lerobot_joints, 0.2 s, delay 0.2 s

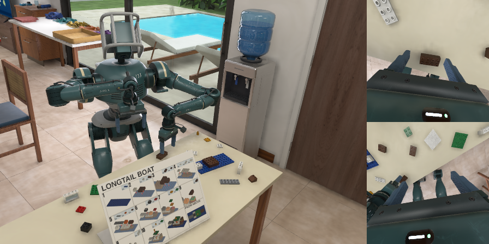R joints 105 29 -86 104 106 -98 76, 409 -78 269, 0 0 -100, 0 -100 0, 110. L joints 73 46 -90 127 73 -87 109, 334 148 62, 0 0 -100, 47 -88 0, 86. Torso joints 322. Base. Camera 1630 -479 967, -78 43 -46, 45 89 6
{"right_j1.pos": 105.0, "right_j2.pos": 29.0, "right_j3.pos": -85.9, "right_j4.pos": 104.0, "right_j5.pos": 105.6, "right_j6.pos": -97.7, "right_j7.pos": 76.4, "right_grip.pos": 100, "left_j1.pos": 73.0, "left_j2.pos": 46.5, "left_j3.pos": -90.2, "left_j4.pos": 127.1, "left_j5.pos": 72.9, "left_j6.pos": -87.4, "left_j7.pos": 108.9, "left_grip.pos": 79, "t1.pos": 322.3, "forward.pos": 0.0, "left.pos": 0.0, "turn_left.pos": 0.0}

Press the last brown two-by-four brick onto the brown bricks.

{"right_j1.pos": 104.9, "right_j2.pos": 29.1, "right_j3.pos": -86.0, "right_j4.pos": 104.1, "right_j5.pos": 105.5, "right_j6.pos": -97.6, "right_j7.pos": 76.5, "right_grip.pos": 100, "left_j1.pos": 70.8, "left_j2.pos": 41.8, "left_j3.pos": -91.7, "left_j4.pos": 128.6, "left_j5.pos": 70.0, "left_j6.pos": -87.8, "left_j7.pos": 118.3, "left_grip.pos": 79, "t1.pos": 322.9, "forward.pos": 0.0, "left.pos": -0.1, "turn_left.pos": 0.0}
